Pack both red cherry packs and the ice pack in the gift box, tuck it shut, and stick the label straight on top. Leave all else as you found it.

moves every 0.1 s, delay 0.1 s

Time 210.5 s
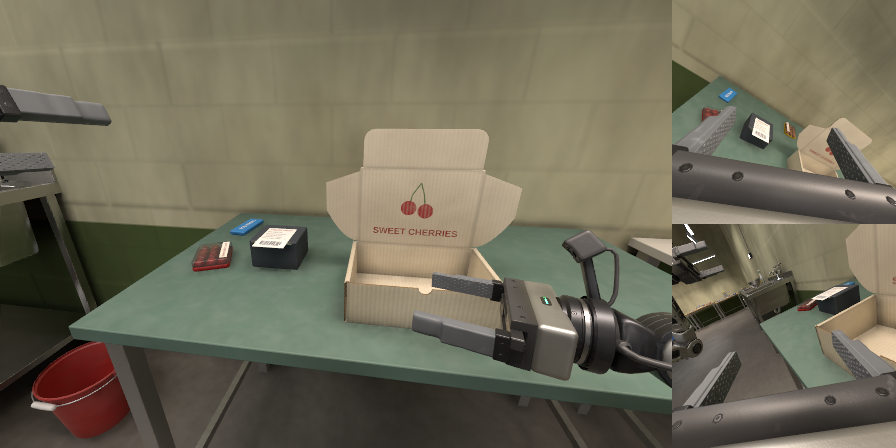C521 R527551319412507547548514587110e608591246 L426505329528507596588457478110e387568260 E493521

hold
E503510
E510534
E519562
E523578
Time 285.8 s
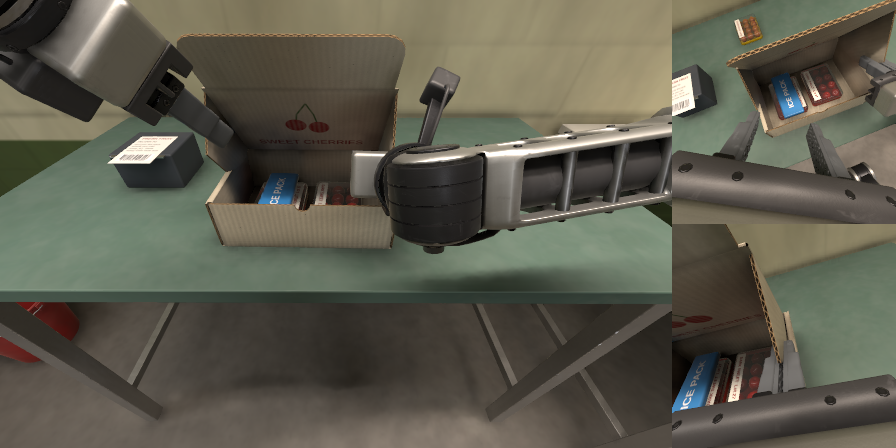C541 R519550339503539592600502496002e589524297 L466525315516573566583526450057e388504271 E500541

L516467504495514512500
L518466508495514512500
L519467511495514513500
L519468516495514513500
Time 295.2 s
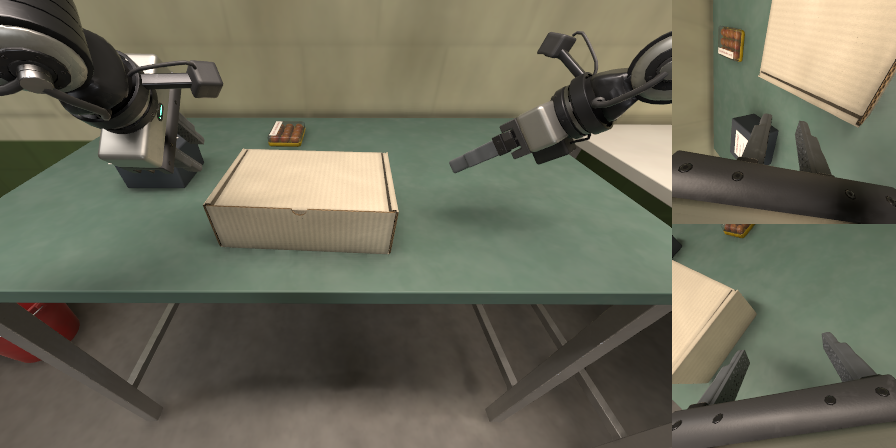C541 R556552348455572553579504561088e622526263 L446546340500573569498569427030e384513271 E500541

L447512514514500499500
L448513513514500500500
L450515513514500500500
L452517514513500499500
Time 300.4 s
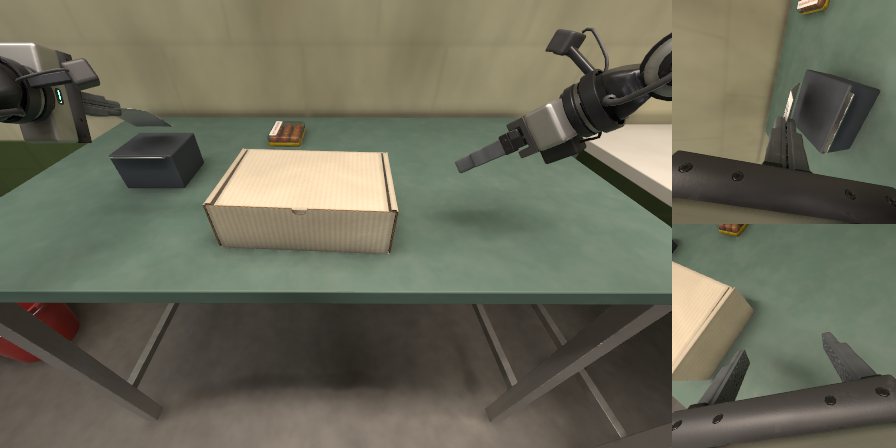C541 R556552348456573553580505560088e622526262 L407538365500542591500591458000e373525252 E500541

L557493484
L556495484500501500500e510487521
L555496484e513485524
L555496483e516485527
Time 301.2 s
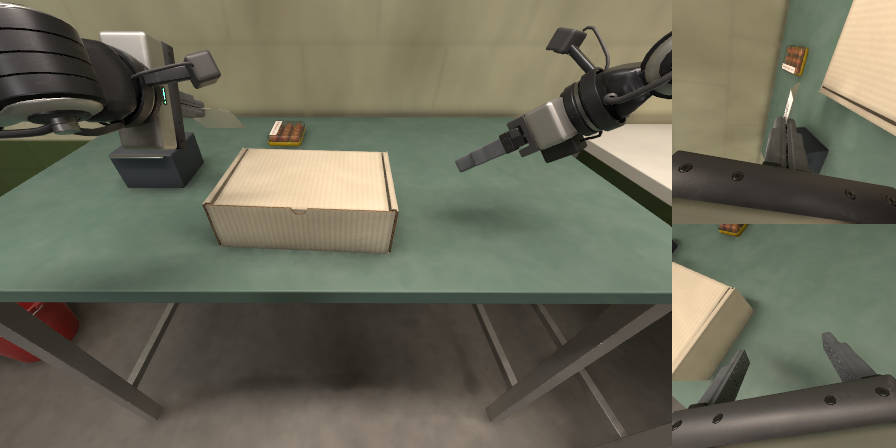C541 R556552348456573553580505560088e622525262 L448534352502542591499591458000e384515271 E500541

L554501480
L554503479500501500500
L553507479500502500500
L549509481
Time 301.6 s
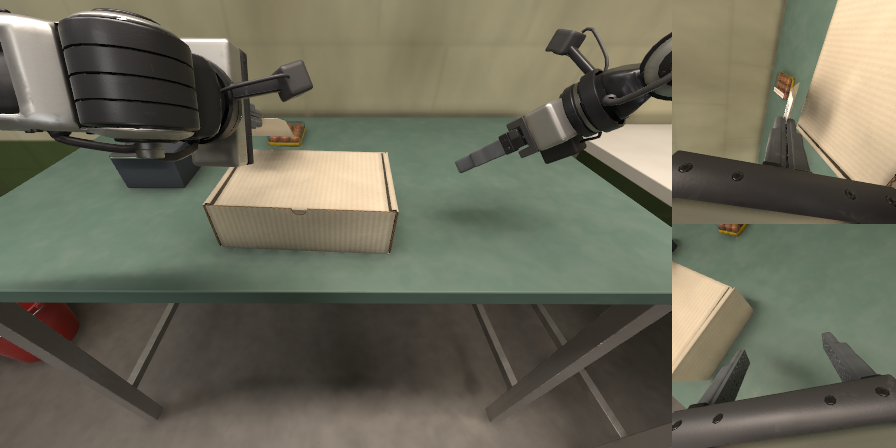C541 R556552348456573553580505560088e622526262 L471535344504542591498591458000e400508286 E500541

L531506488
L511502496e511496504
Le499498499
hold
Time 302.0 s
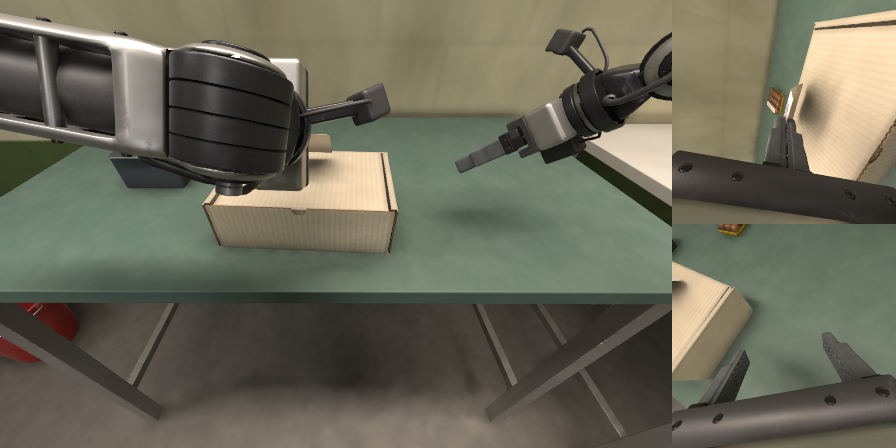C541 R556552348456573553580505560088e622525262 L488537337505542591498591458000e414506293 E500541

L500502500
L500510498
L499518497499501500500
L499520495
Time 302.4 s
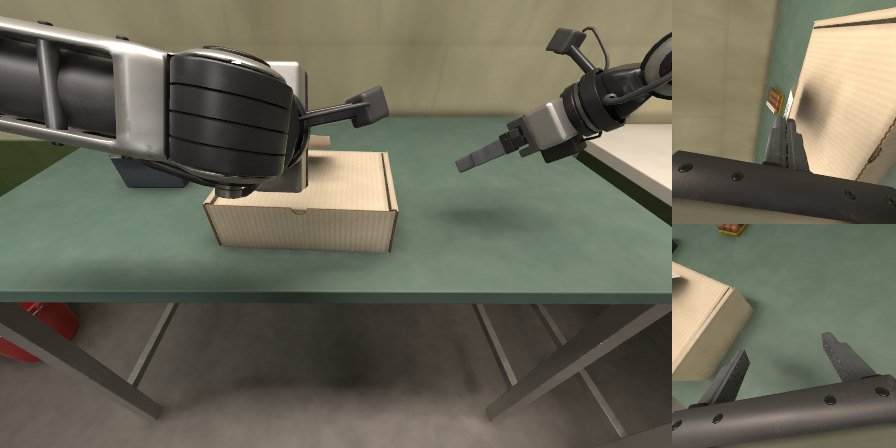C541 R556552348456573553580505560088e622525262 L488539337505542591498591458000e414507293 E500541

L499518494
L500517493
L499516494
L500515494
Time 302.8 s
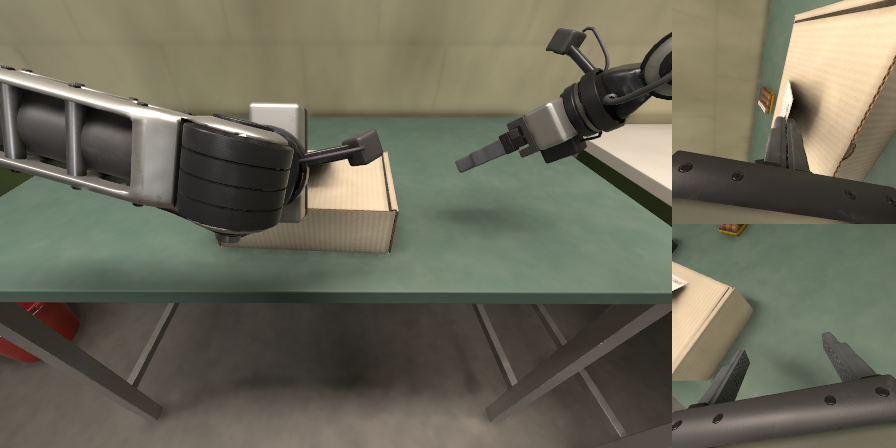C541 R556552348456573553580505560088e622525262 L487546335506543590497590457000e414511295 E500541

L500514495500500500513
L500509497
hold
hold
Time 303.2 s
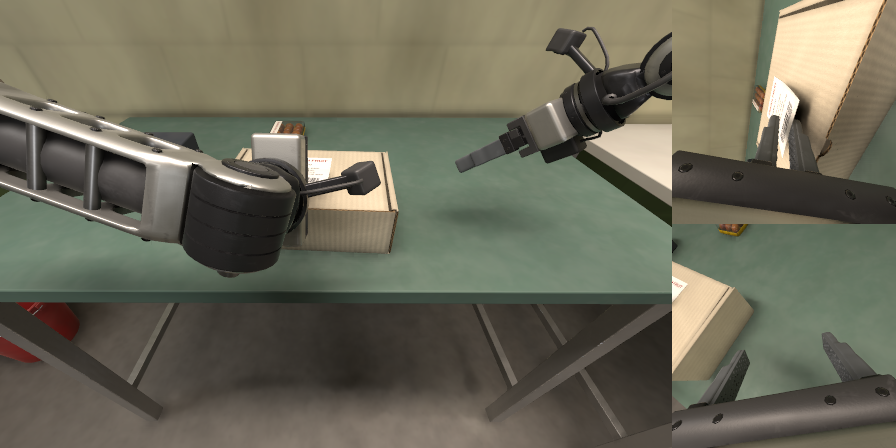C541 R556552348456573553580505560088e622525262 L487552333506542590497591458013e415514296 E500541

hold
hold
L499493486e502493499
L498487475499499499500e504488498
L499488479495498496500e499491497
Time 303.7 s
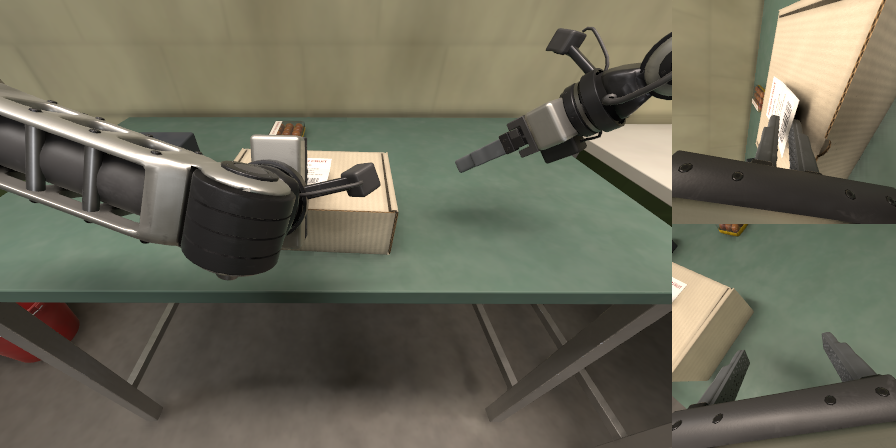C541 R556552348456573553580505560088e622525262 L487551331506543590497590457013e415513296 E500541

L499494493490496492500
L499497505487495489500
L500499511486496488500
L500500514486496488500
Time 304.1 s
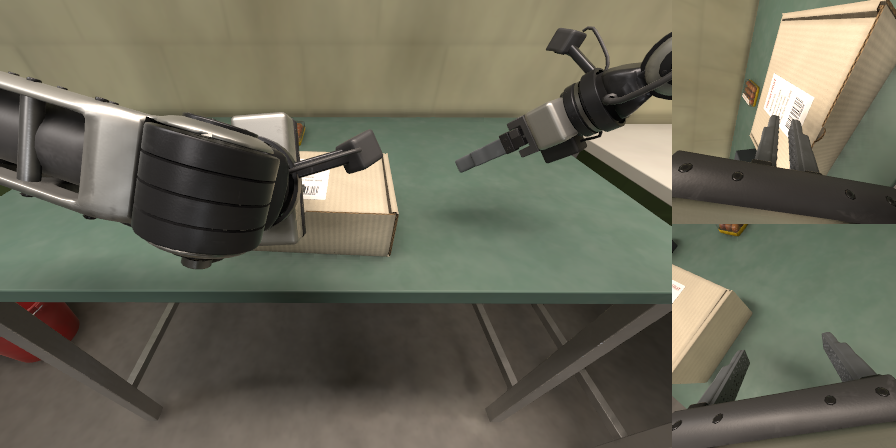C541 R556552348456573553580505560088e622525262 L487548326507553585509584447013e413511295 E500541

L501500515486495488500
L501500515486495489500
L501501516486496489500
L501501516486496488500
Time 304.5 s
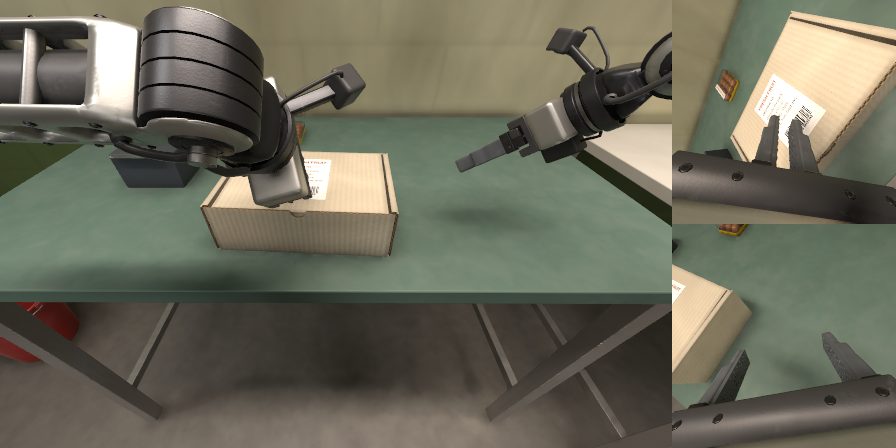C541 R556552348456573553580505560088e622525262 L487548332512568573526568432013e408515293 E500541

L502501515487495488500
L502501515487495489500
L502502516486495489500
L502502516486495488500
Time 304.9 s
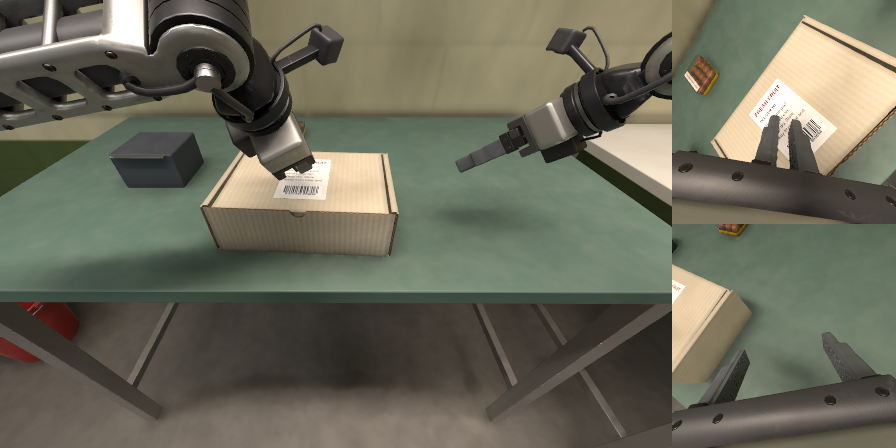C541 R556552348456573553580505560088e622525262 L488548339520579559541548422013e407518293 E500541

L503502515487496488540
L503503514487496489540
L503505513486495489537
L503507511486495489500
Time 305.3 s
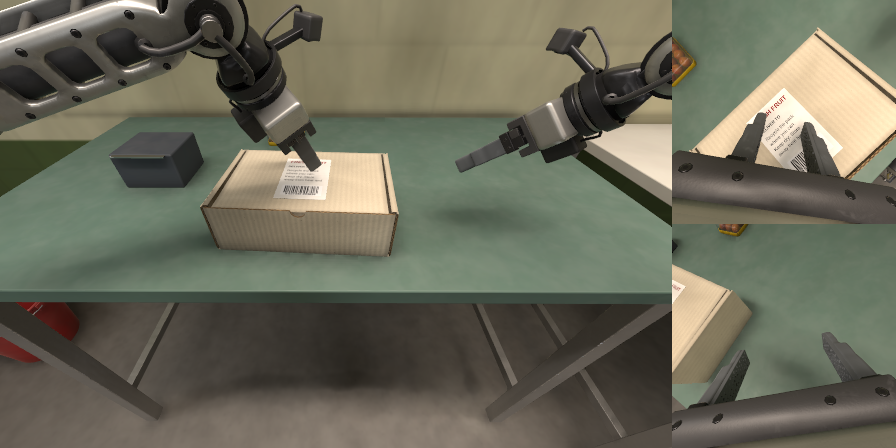C541 R556552348456573553580505560088e622525262 L489549345529584545551526418043e408522295 E500541

L503508508488496489500
L502505505492497493500
hold
L500500500
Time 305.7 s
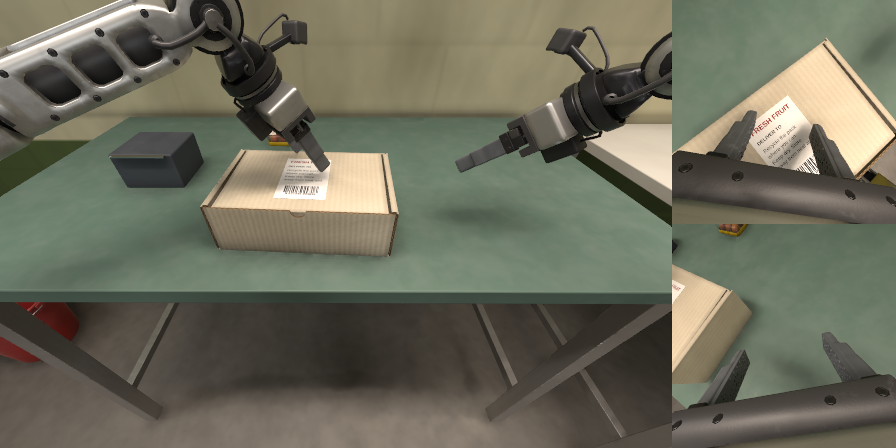C541 R556552348456573553580505560088e623525262 L490552349540586530559501419065e409526296 E500541

hold
L499502499
L498508498500499500500
L497515497499498500500
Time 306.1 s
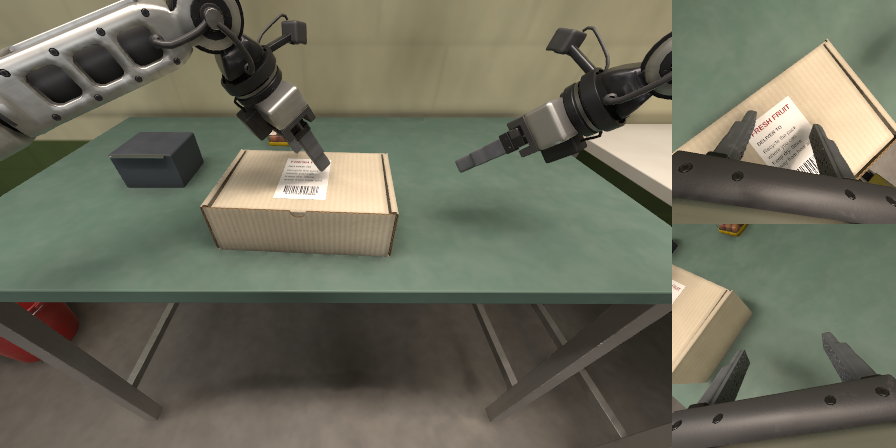C541 R556552348456573553580505560088e622525262 L490552349540586530559501420065e409526296 E500541

L497512497500499500500
L499503497502500500500
L499496494
L499490490498500500500e498490498
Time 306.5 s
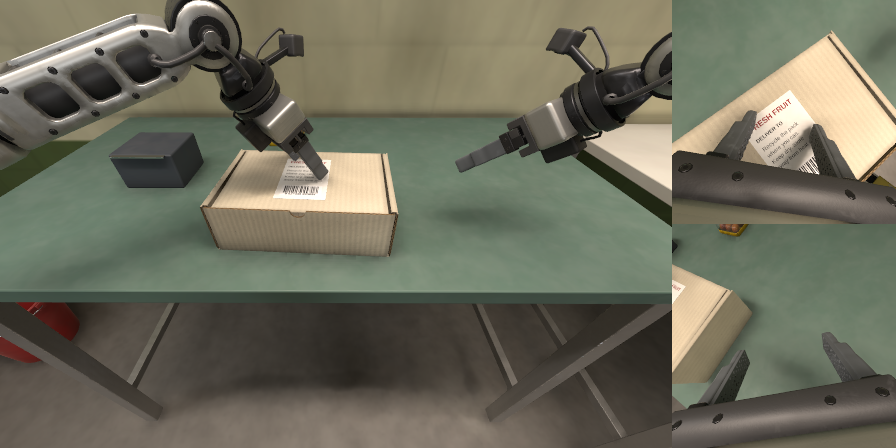C541 R556552348456573553580505560088e622525262 L489555348540586532561502420065e407528295 E500541

L499496489498500500500e496493497
L500510490498500500500e496503498
L500512494500500500500
L500503497502500500500
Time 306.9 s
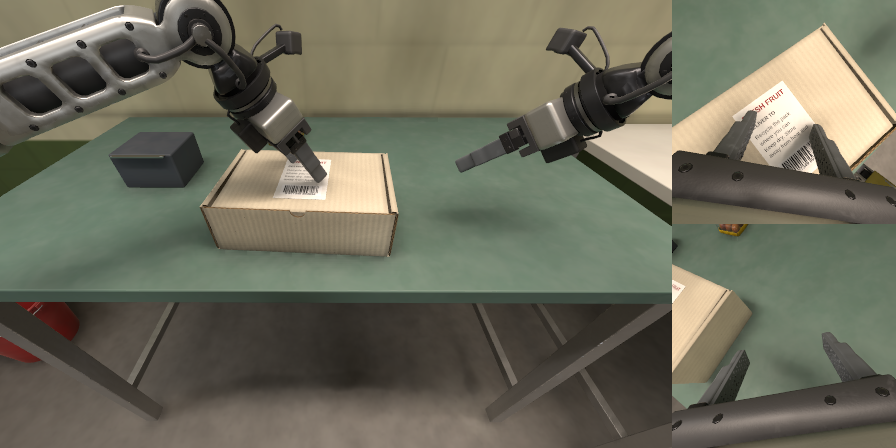C541 R556552348456573553580505560088e622525262 L488554344540586531561501420065e406527294 E500541

L500495494
L500489490498500500500
L499496489
L499511489498500500500
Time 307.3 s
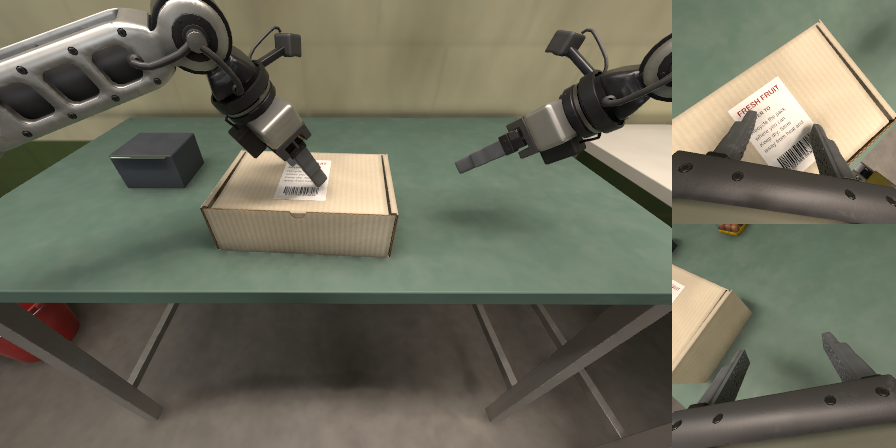C541 R556552348456573553580505560088e622526262 L489553341540586532561501420065e405526293 E500541

L500512494500500500500
L501505498502500500500
L500503499501500500500
L500503499
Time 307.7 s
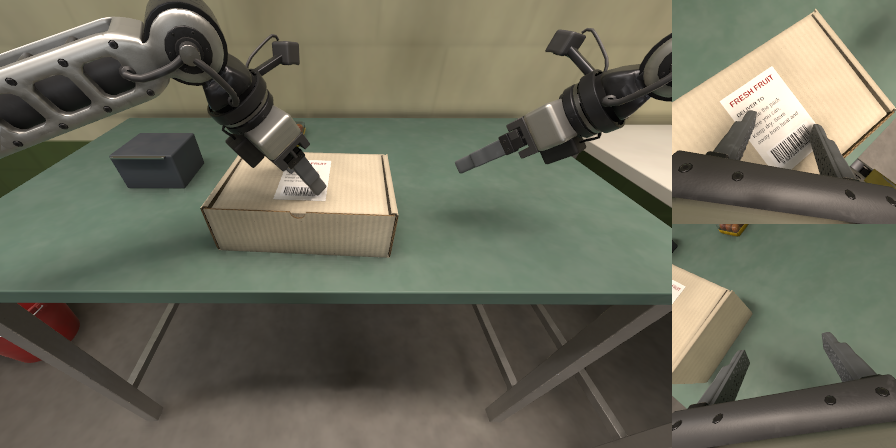C541 R556552348456573553580505560088e623526262 L488556339540586533561502421065e403527292 E500541

hold
hold
L499489499
L496476498499498500500
L483471493500493499500
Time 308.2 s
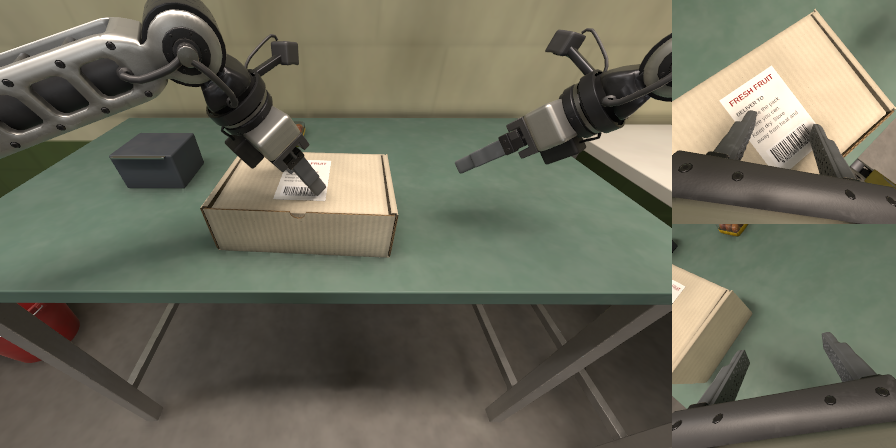C541 R556552348456573553580505560088e623526262 L488555338540586532561502421065e403527292 E500541

L469476487501489499500
L460481485501488499500
L459483484500488499524
L458484484500488500500
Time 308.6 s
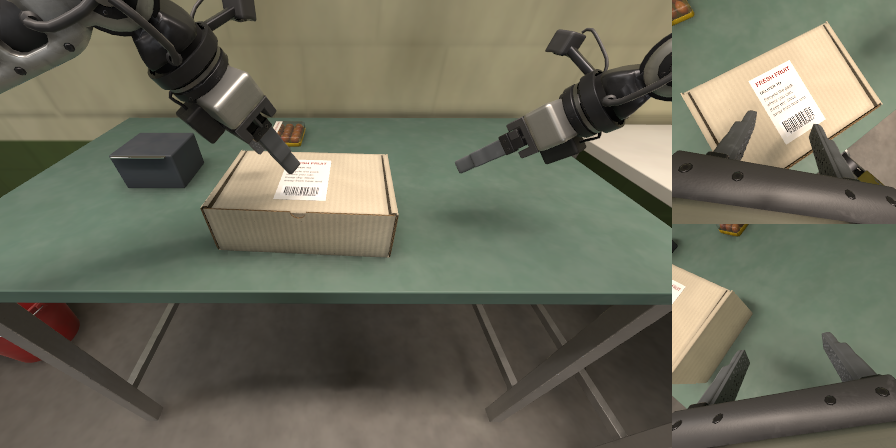C541 R556552348456573553580505560088e623526262 L479545335537585538569502428065e395523286 E500541

L458483485500488500500
L458484485500488500500
L461485486500489500500
L475490490
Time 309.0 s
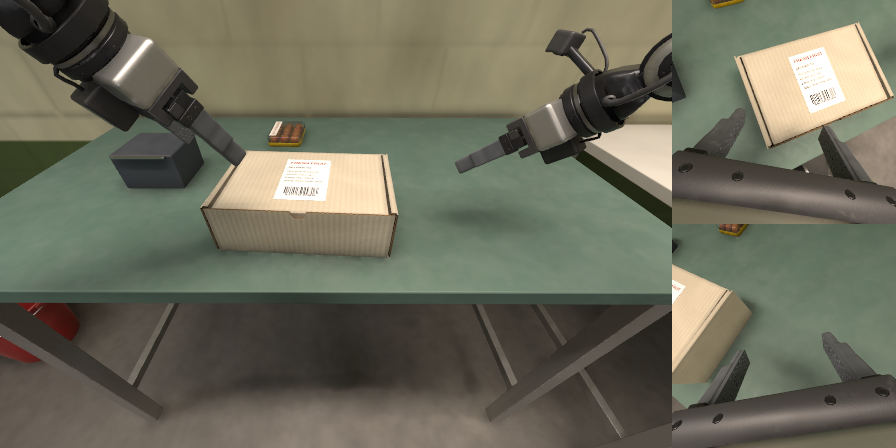C541 R556552348456573553580505560088e622526262 L461538328531584544581501442089e384522274 E500541

L491496497499498501500
hold
hold
hold
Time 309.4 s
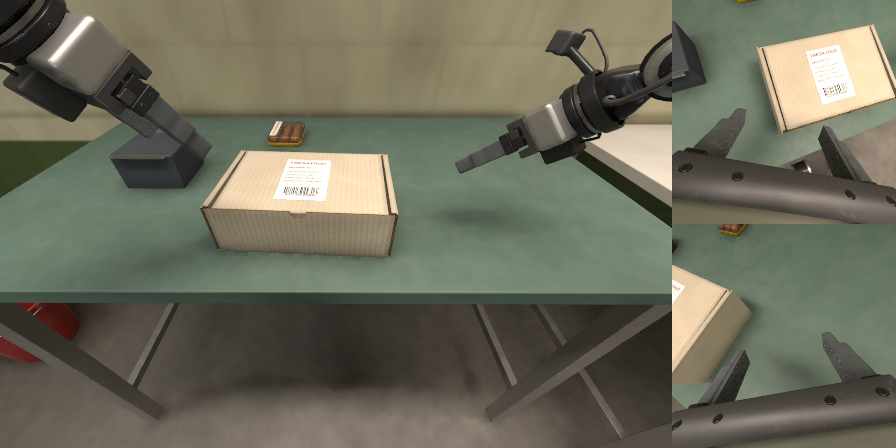C541 R556552348456573553580505560088e622526262 L453534325527585546585501448089e382521270 E500541

hold
hold
hold
hold
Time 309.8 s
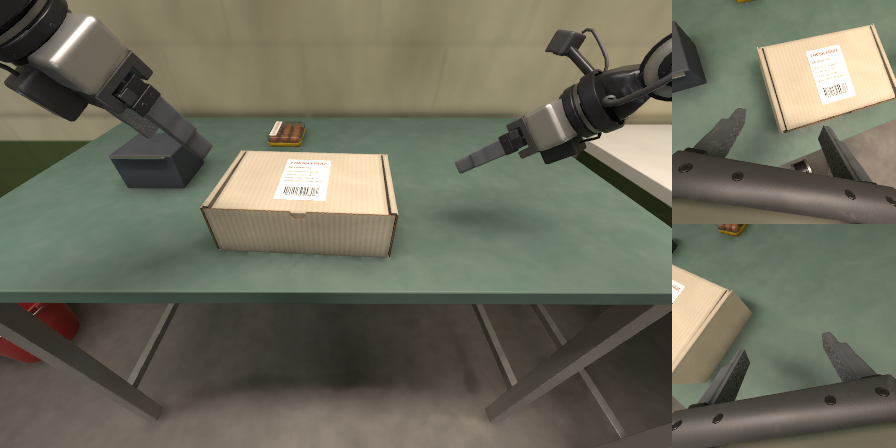C541 R556552348456573553580505560088e622526262 L453534325526585546585501448089e382521270 E500541

hold
hold
hold
hold
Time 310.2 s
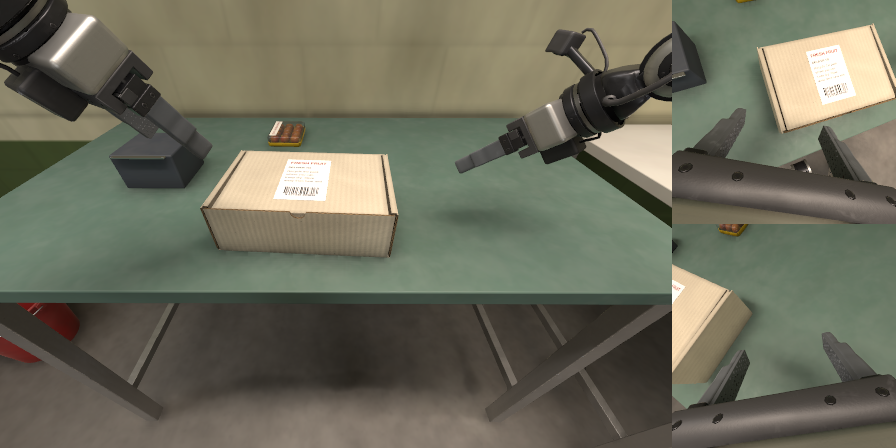C541 R556552348456573553580505560088e622526262 L453534325526585546585501448089e382521270 E500541

done
